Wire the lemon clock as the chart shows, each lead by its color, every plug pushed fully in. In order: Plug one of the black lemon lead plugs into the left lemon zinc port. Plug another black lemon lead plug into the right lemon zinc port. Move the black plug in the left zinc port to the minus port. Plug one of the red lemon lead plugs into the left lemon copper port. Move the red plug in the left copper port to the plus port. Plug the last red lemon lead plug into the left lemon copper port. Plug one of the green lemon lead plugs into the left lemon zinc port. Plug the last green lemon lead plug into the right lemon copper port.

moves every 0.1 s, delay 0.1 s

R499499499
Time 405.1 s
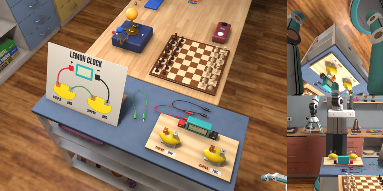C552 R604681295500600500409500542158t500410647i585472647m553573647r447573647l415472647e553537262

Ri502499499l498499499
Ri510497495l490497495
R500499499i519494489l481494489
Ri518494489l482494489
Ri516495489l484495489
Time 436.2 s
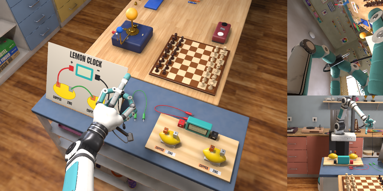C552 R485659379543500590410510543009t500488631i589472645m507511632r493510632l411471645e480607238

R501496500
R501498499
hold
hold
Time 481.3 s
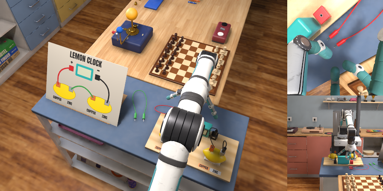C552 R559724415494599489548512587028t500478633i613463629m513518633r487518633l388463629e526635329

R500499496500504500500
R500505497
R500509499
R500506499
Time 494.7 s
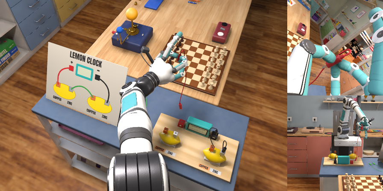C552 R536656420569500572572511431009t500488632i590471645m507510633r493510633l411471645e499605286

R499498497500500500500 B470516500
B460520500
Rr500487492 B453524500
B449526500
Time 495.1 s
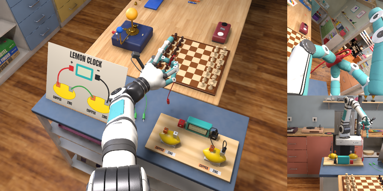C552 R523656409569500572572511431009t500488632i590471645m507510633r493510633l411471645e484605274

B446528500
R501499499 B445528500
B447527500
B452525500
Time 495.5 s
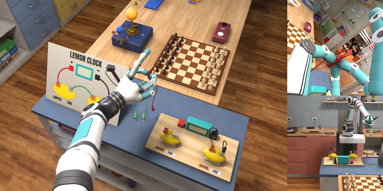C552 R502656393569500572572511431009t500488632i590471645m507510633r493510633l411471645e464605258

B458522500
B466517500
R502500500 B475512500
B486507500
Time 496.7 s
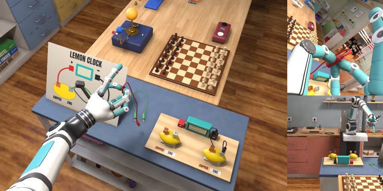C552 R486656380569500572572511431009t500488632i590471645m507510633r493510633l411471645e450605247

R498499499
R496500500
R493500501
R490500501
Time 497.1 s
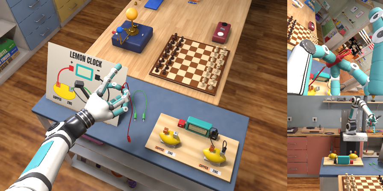C552 R485656381569500572572511431009t500488632i590471645m507510633r493510633l411471645e449605247

R487501502
R485502502
R482503503
R479503504
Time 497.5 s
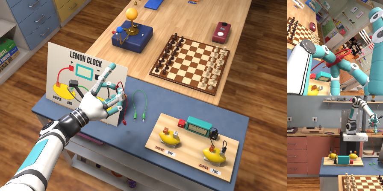C552 R479657382569500572571511431009t500488632i590471645m507510633r493510633l411471645e448606249

R477507505
R477514505
R483526504
R492537501
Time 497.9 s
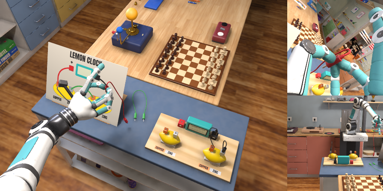C552 R470661385569500572571511431009t500488632i590471645m507510633r493510633l411471645e445608254

R506535496
R519525491
R527515487m501485491r499487493
R528509486
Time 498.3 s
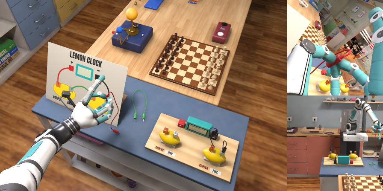C552 R472676383569500572572511431009t500488632i590471645m507510633r493510633l411471645e445610261

R528504487
R528502487
R528501487
R529501486
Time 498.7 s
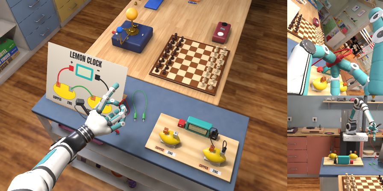C552 R483678379569500572572511431009t500488632i590471645m507510633r493510633l411471645e448609258

R529500487
R529500487
R529500487
R529500486
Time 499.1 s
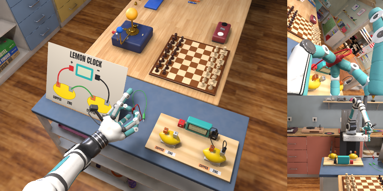C552 R497678373569500572572511431009t500488632i590471645m507510633r493510633l411471645e452607254

R529502487
R530504490
R530511496
R529520503
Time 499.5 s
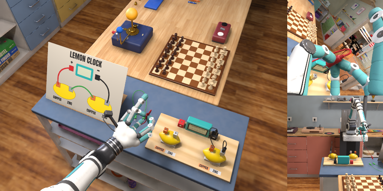C552 R507680368569500572572511431009t500488632i590471645m507510633r493510633l411471645e455607252

R526528510
R523534515
R520536515
R518536512
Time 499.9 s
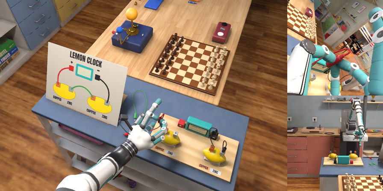C552 R519691372569500572572511431009t500488632i590471645m507510633r493510633l411471645e460612265

R515532510
R512528508t500516484m502485491r498487493
R509524507
R506520505
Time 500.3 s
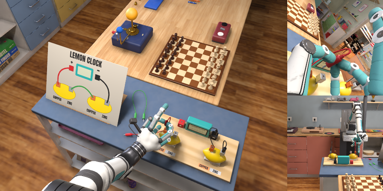C552 R526707378569500572572511431009t500488632i590471645m507510633r492510633l411471645e467623280

R504515502
R502511500
hold
R500501499
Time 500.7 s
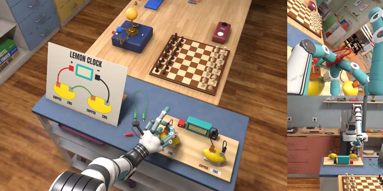C552 R527714379569500572572511431009t500488632i590471645m508510633r492510633l411471645e469626284

hold
hold
hold
hold
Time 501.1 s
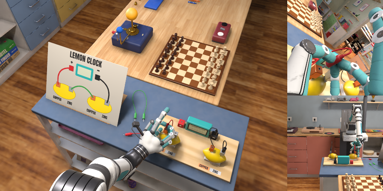C552 R527714379569500572572511431009t500488632i590471645m508509633r492510633l411471645e468626284

hold
R501499499
R501501500
R500503500
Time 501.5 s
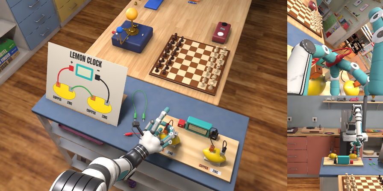C552 R527714379569500572572511431009t500488632i590471645m508509633r492510633l411471645e469626284

R500504500
R500504499499500499500
R500505499t500517483m502486493r499488494
R500505499
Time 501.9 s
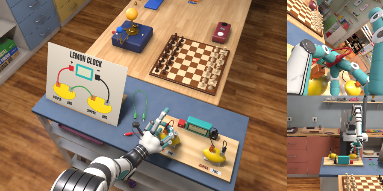C552 R527715380569500572572510431009t500488632i590471645m508509633r492510633l412470645e469627285

R501505499499500499500
R501505499498500498500
R501507499
R501507499498500499500
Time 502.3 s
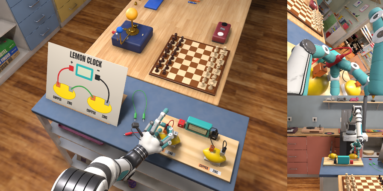C552 R527717380569500572572508431009t500488632i590471645m508509633r493510633l412468645e469629287

R501499499500500500500
hold
hold
hold
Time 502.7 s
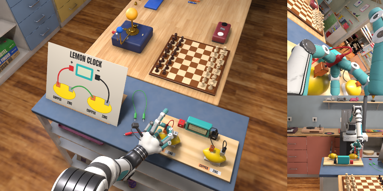C552 R527717380569500572572509431009t500488632i590471645m508509634r493510633l411469644e469629286

hold
hold
R502499498
R502501498
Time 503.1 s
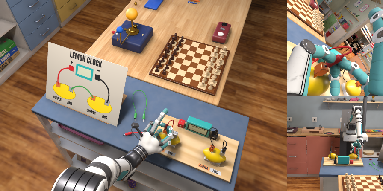C552 R527717380569500572572509431009t500488632i590471645m509509634r493510633l411469644e469629286

R503503498499500499500
R503505498m500486491r498488494l500502501
R503507498498500498500
R502509498
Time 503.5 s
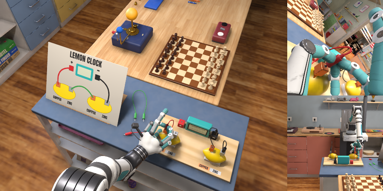C552 R527717380569500572572508431009t500488632i590471645m509509634r493510633l410469644e469629287

R502511497498501499500
R503512497t500515488m489488487r508488488
R503512497
R503511497
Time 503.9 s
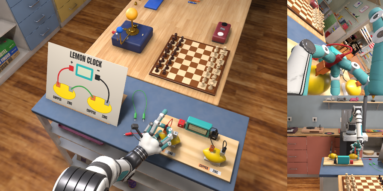C552 R527719380569499572572506431009t500487632i590471645m509509634r494510633l410470645e469630288

R503512497
R503512497
hold
hold
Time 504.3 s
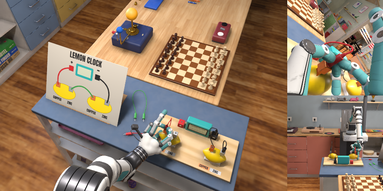C552 R527720380569499572572506431008t500487632i590471645m509509633r496510632l411470645e470631289

hold
R502504498499500500500t500514489i499500501m490489489r504489490
R502498498500500500500t500512491m491491490r503491491
R502497498t500509494i505498497m493493493r502493494l494499497
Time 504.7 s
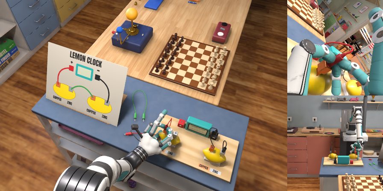C552 R527719380569499572572506431008t500487632i589471645m508509633r495510633l411470645e469631288

Rt500504498i515495491m498498497r499498498l492498496
R502498498t500497500i518494489m502503499r496503500l483495489
R502497498t500499500i514495491m501502499r497501500l485495490
R501495497t500495501i511496491m503505500r495504501l488496491
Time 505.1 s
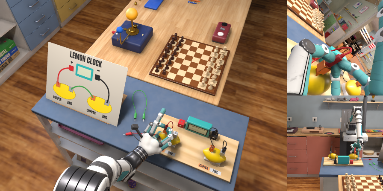C552 R527719380569499572572506431011t500486632i605466636m508511632r493511632l401468640e469630288

R499493496t500497501m502502501r498502501l486496488
R495491493t500494500i504499496m503504500r497504500l485496487
R492490489t500498500i504499496m501501500r499501500l487496488
R488488485t500496500m503504500r497504500l490497490
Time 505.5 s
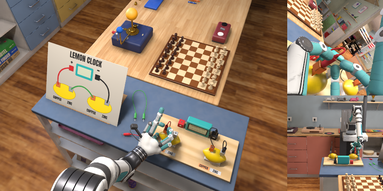C552 R525716378569498572572506431021t500480633i609464632m510514632r490514633l388463630e469628286

R485487483t500498500
R487488484r498503500l501501501
R492490485500500501500l503501504
R497491482499498508500l503501503
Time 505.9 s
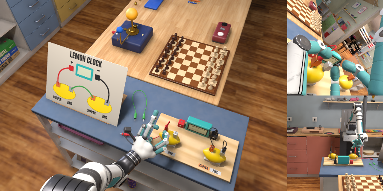C552 R520711372569499572572506431028t500478633i610465632m513518633r487517633l384462626e465623281

R501490477497497516500l502500502
R506489472496496523500l501500501
R508490470495496528500
R510492470494498531500
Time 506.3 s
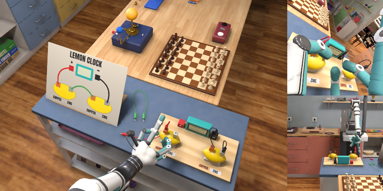C552 R521708361562523575571526434028t500478633i610465632m513518633r487518633l386463628e462610258

R510492471493500532500
R510493472490503531500
R510493473487504530500
R510494475486506529500
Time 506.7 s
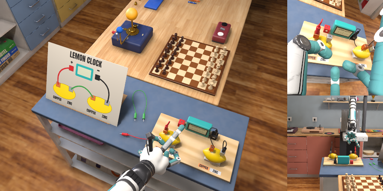C552 R524706350548553570555545429028t500478633i610465632m513518633r487518633l387463629e459604242

R511494474484507527500
R511494475482508526500
R512494475479510525500
R511495475477511523500
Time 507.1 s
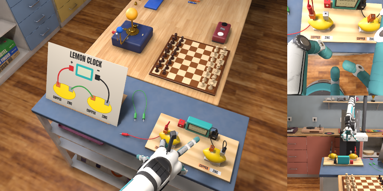C552 R527704339527582550528543414028t500478633i610465632m513518633r487518633l387463629e457603235

R510495475476512519500
R510495477477512516500
R509496480479510512500
R507498482483508509500
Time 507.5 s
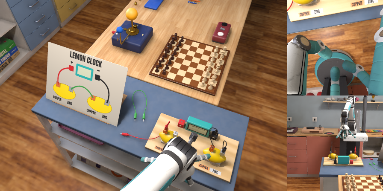C552 R531702326506599514501514401028t500478633i610465632m513518633r487518633l387463629e466606244

R505498486487507506500
R504498489491505504500
R502499494
hold
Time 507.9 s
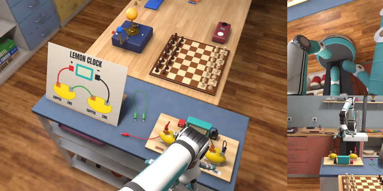C552 R533701321500600500493500400028t500478633i610465632m513518633r487518633l387463629e469607247

hold
hold
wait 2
R499500499
hold
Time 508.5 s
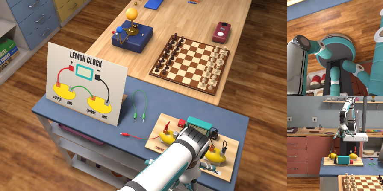C552 R532702322500600500493500400028t500478633i610465632m513518633r487518633l387463629e469607248

R500500499
hold
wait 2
B503502500
B510507500
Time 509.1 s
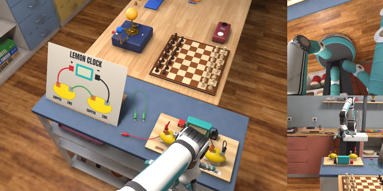C552 R532702322500600500493500400028t500478633i610465632m513518633r487518633l387463629e469607248

B521513500
B531519500
B540524500
B546528500
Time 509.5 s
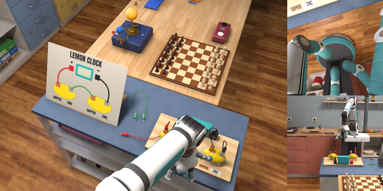C552 R531702336500600500493500400028t500478633i610465632m513518633r487518633l387463629e468607262

B549530500
B550531500
B549531500
B546529500
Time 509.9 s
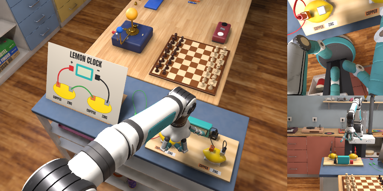C552 R528702358500600500493500400028t500478633i610465632m513518633r487518633l387463629e466607281

B541525501
B534520501
B524515500
B513508500
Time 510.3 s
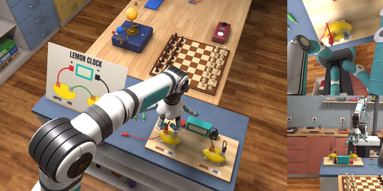C552 R525702378500600500493500400028t500478633i610465632m513518633r487518633l387463629e463607302

hold
hold
hold
hold
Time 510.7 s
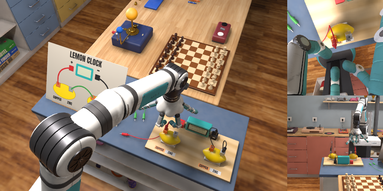C552 R525701379500600500493500400028t500478633i610465632m513518633r487518633l387463629e462607305

hold
hold
hold
R500499499500494500500
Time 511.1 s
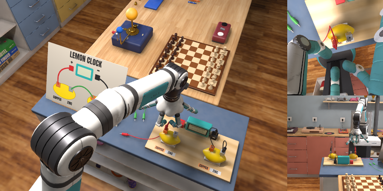C552 R525702380500600500493500400028t500478633i610465632m513518633r487518633l387463629e462607306

R500500499500488500500
R500500499500481500500
R500500499500474500500
R500500499500467500500
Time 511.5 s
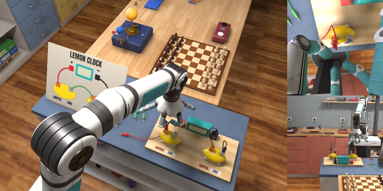C552 R525702380500600500515500401028t500478633i610465632m513518633r487518633l387463629e463608306

R500500499500462500500
R500500499500458500500
R500500498500455500500
R500500498500454501500
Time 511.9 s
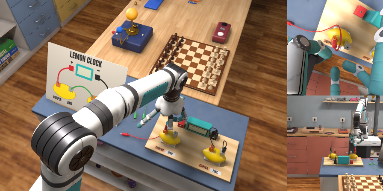C552 R525702380501600500573499432028t500478633i610465632m513518633r487518633l387463629e463608306

R500500499500454501500
R500501499500454500500
R500500499500454500500
R500500499500454500500
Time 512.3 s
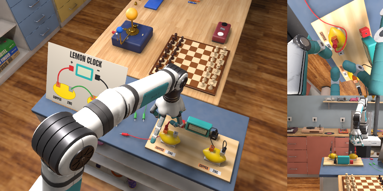C552 R525703380500600500599500486028t500478633i610465632m513518633r487518633l387463629e463608306

R500500499500454500500
R500500499500454500500
R500499499501454500500
R500500499500454500500
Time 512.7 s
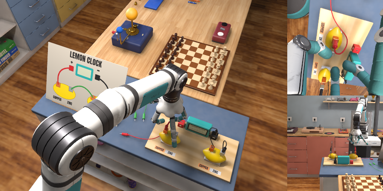C552 R525703380500600500586500552028t500478633i610465632m513518633r487518633l387463629e463608306

R500500499500454500500
R500500499500454500500
R500500499500454500500
R500500499500454500500
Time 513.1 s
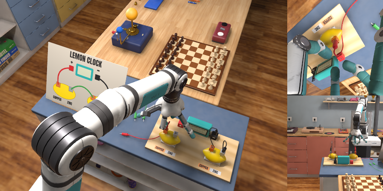C552 R525704380500600500533500594028t500478633i610465632m513518633r487518633l387463629e463608306

R500500499500454500500
R500500498500454500500
R500500498500454500500
R500500499500454500500
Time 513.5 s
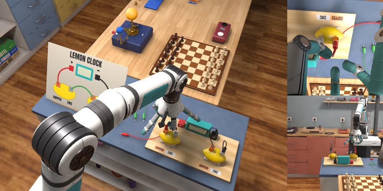C552 R525704380500600500466500594028t500478633i610465632m513518633r487518633l387463629e463608306

R499500499500454500500
R499500499500454500500
R500500499500454500500
R500500499500454500500
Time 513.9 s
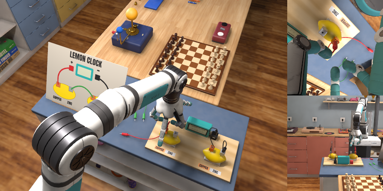C552 R525704380500600500414500551028t500478633i610465632m513518633r487518633l387463629e463608306

R500502499500456500500
R499509499500463500500
R499517499500473500500
R499525498500486500500
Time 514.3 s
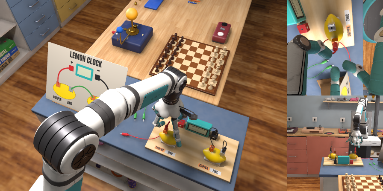C552 R525708380500600500401500490028t500478633i610465632m513518633r487518633l387463629e464608308

R499529498
R499524499501500500500
R499517499t500502500i503499497m499499500r501498500
R500507499t500505500m497496500r503496500
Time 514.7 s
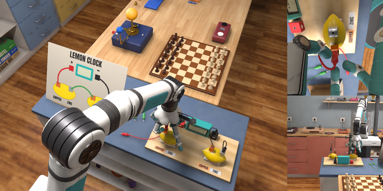C552 R525718380500600500401500486028t500478633i610465632m513518633r487518633l387463629e466609310

Rt500505500r503496500
R500499499t500505500m497496500r503496500
Rt500505500m497496500r503496500
Rt500505500m497496500r503496500
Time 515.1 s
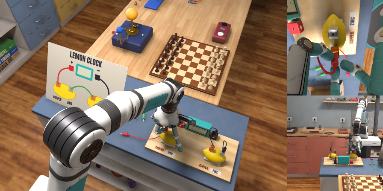C552 R525720380500600500401500486018t500484633i610465632m510514633r490514633l387463629e466610311

Rt500505500m497496500r503496500
Rt500499500m497496500r503495500
Rm500499499r503495499
Rt500504497m498497497r502497497l501500501
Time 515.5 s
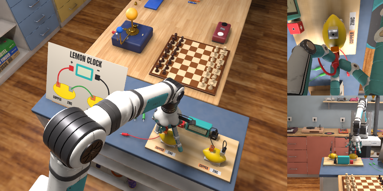C552 R525719380500600500401500486010t500485633i610465632m508510634r493509634l387463629e466610311

Rt500512492i500499500m495494493r505495493l503501503
Rt500514490i497501503m494492493r506494492l507502506
Rt500512492i494502505l507503506
Ri493502506l507502506
